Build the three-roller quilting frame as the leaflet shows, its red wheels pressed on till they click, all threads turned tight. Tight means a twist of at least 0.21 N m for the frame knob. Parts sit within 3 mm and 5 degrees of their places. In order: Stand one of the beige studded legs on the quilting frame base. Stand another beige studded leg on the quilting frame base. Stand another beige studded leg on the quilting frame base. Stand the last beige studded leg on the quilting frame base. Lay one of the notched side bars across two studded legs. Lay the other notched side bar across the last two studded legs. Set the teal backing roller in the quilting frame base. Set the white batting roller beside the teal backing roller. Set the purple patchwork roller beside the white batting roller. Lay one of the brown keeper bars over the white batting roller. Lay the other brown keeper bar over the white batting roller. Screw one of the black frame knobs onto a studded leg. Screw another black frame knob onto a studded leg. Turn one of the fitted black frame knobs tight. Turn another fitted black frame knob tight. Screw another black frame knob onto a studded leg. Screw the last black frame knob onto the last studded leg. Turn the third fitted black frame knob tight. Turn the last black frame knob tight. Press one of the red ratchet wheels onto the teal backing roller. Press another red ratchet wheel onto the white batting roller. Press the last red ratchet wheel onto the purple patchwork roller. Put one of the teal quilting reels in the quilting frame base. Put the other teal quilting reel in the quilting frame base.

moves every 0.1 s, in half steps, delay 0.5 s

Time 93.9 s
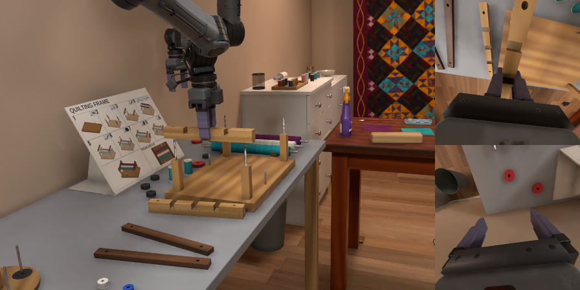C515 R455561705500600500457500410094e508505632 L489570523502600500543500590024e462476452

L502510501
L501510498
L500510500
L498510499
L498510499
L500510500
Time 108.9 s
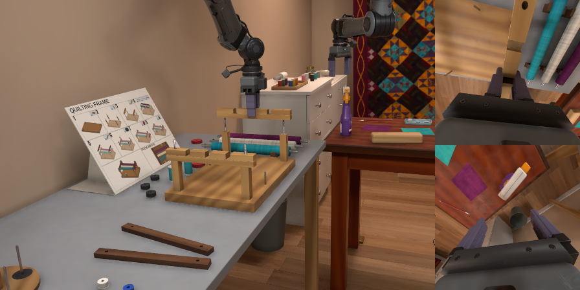C515 R639561745500600500418500443094e648505655 L525573600500600499543501590024e496471535

L500510500
L500510500502500501500
L500510500
L498510499
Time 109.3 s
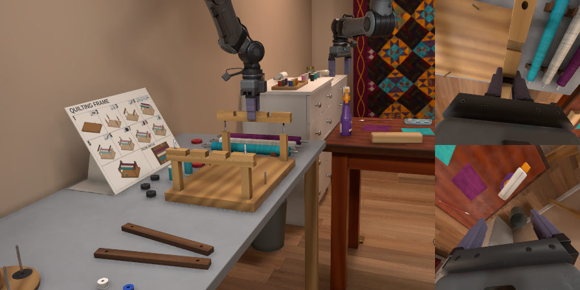C515 R639561745500600500418500443094e648505655 L525576600500600499543501590024e497472535

L500510500
L500510500
L500510500
L500510500
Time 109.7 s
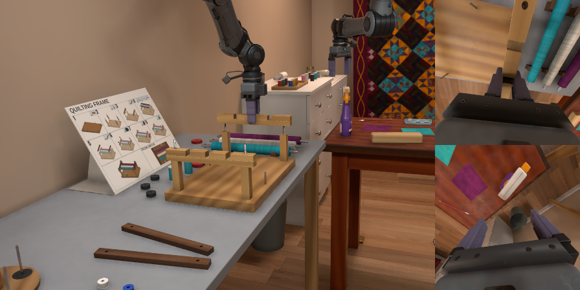C515 R639561745500600500418500443094e648505655 L525578600500600500543500590024e497473535

L500510500
L500510500
L499510502
L500510500
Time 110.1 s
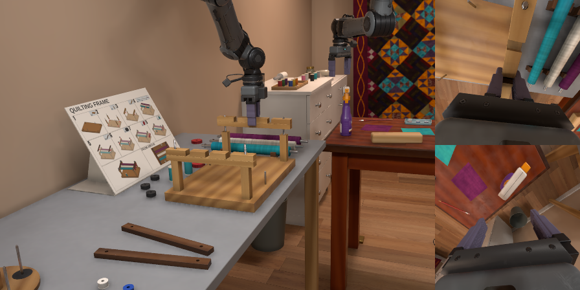C515 R639561745500600500418500443094e648505655 L525581600499600500543500590024e498473536

L500510500
L500510500
hold
hold
